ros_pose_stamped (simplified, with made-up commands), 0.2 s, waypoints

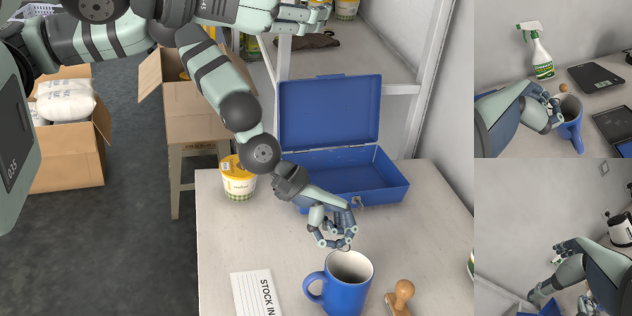R 505 -104 546, 66 75 -9, 73 -66 -17, 81, tips 13 -10 103, 18 89 104, 3 90 105, -11 90 102. L 620 -88 121, 13 -60 -79, -99 -17 -3, 0, tips 15 -31 91, 16 -44 92, 5 -36 58, -8 -35 51. Camera 402 -621 680, 8 82 -57, 100 -9 1
right_pose: {position: {x: 0.5045, y: -0.1039, z: 0.5458}, orientation: {x: -0.697, y: -0.246, z: -0.589, w: 0.328}}
right_gripper: {position: 0.0806}
right_thumb: {thumb_x: 0.0125, thumb_y: -0.0103, thumb_z: 0.1033}
right_index: {index_x: 0.0178, index_y: 0.0890, index_z: 0.1043}
right_middle: {middle_x: 0.0033, middle_y: 0.0896, middle_z: 0.1053}
right_ring: {ring_x: -0.0106, ring_y: 0.0899, ring_z: 0.1022}
left_pose: {position: {x: 0.6203, y: -0.0877, z: 0.1208}, orientation: {x: 0.719, y: -0.616, z: 0.255, w: 0.196}}
left_gripper: {position: 0.0000}
left_thumb: {thumb_x: 0.0150, thumb_y: -0.0314, thumb_z: 0.0906}
left_index: {index_x: 0.0158, index_y: -0.0439, index_z: 0.0919}
left_middle: {middle_x: 0.0051, middle_y: -0.0365, middle_z: 0.0577}
left_ring: {ring_x: -0.0085, ring_y: -0.0348, ring_z: 0.0508}

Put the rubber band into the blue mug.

right_pose: {position: {x: 0.5044, y: -0.1042, z: 0.5457}, orientation: {x: -0.696, y: -0.247, z: -0.589, w: 0.327}}
left_pose: {position: {x: 0.6229, y: -0.1078, z: 0.1106}, orientation: {x: 0.724, y: -0.616, z: 0.248, w: 0.184}}
left_gripper: {position: 0.0001}
left_thumb: {thumb_x: 0.0152, thumb_y: -0.0337, thumb_z: 0.0892}
left_index: {index_x: 0.0163, index_y: -0.0406, index_z: 0.0899}
left_middle: {middle_x: 0.0050, middle_y: -0.0364, middle_z: 0.0583}
left_ring: {ring_x: -0.0084, ring_y: -0.0349, ring_z: 0.0507}
